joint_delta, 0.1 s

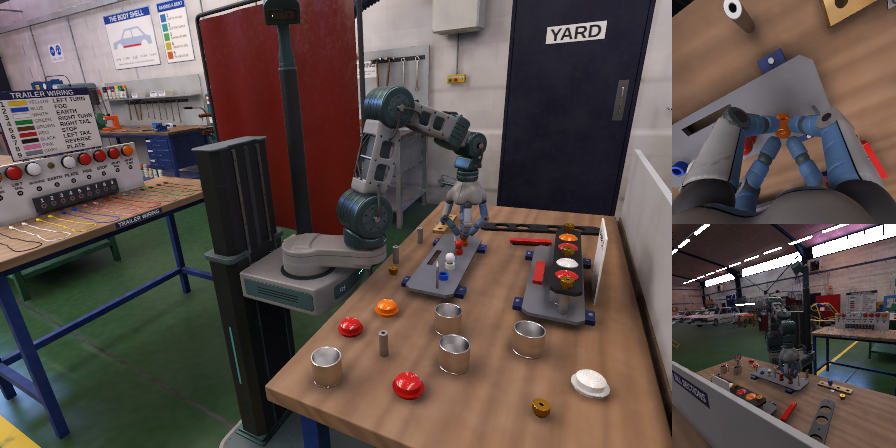R joints -15 -40 10 112 0 58 37, 416 326 69, 0 0 -100, 95 31 0, 20, tips 0 -21 155, 21 0 156, 0 18 155, -19 0 155. Torso joints 539. Base. Camera 642 -802 524, -48 80 -35, 87 49 -7

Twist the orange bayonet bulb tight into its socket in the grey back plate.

R496505485479500538499509t500496500i506500500m500506500r495500500 B500500500
